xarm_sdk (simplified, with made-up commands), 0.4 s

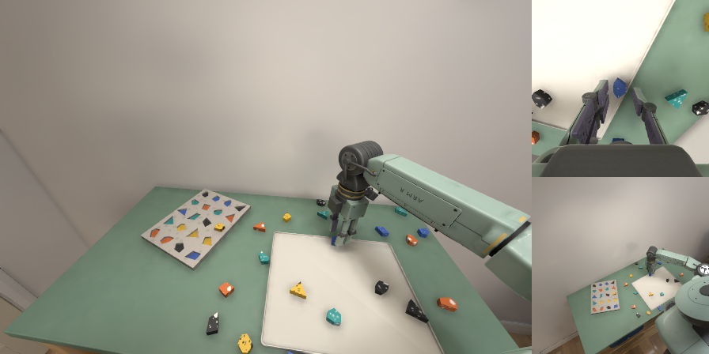R 656 -156 48, 0 0 -100, 92 39 0, 38. Base. Camera 245 10 492, 84 10 -54, 11 -99 0
arm.set_servo_cartesian([656.4, -155.8, 47.7, 179.9, 0.1, 112.8])
arm.set_gripper_position(272)
base.move(0.0, 0.0, 0.0)

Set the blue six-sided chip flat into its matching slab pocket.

arm.set_servo_cartesian([655.3, -155.8, 40.2, 179.9, 0.2, 112.9])
base.move(-0.1, -0.1, 0.0)
